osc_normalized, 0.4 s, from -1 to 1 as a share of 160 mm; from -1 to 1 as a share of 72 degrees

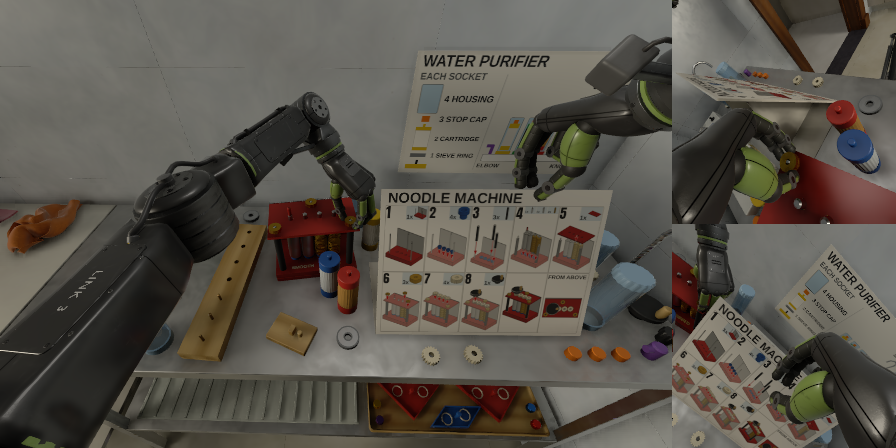R 424 -258 1177, 0 0 -100, 98 17 0, 12, tips 15 33 124, 24 60 126, 7 61 125, -10 40 66, -22 39 59. L 561 -23 988, 0 -2 -100, 52 86 -1, 18, tips 15 -30 124, 24 -63 126, 7 -62 125, -10 -43 56, -22 -42 51. Base. Head 1 43. Camera 106 -1 1402, 73 2 -69, 2 -100 0

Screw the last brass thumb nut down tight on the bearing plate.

[0.000, -0.002, -0.001, 0.000, 0.000, 0.000, 0.73, 0.000, 0.000, 0.000, 0.000, 0.000, 0.000, 0.000, 0.000, 0.000, 0.000, 0.000, 0.000, 0.000, 0.000, 0.000, 0.000, 0.001, 0.000, 0.002, 0.002, 0.167, 0.59, 0.001, 0.087, 0.021, 0.010, -0.067, 0.015, 0.001, -0.038, 0.011, 0.000, 0.000, 0.000, 0.000, 0.000, 0.000, 0.000, 0.000, 0.000, 0.000, 0.000]
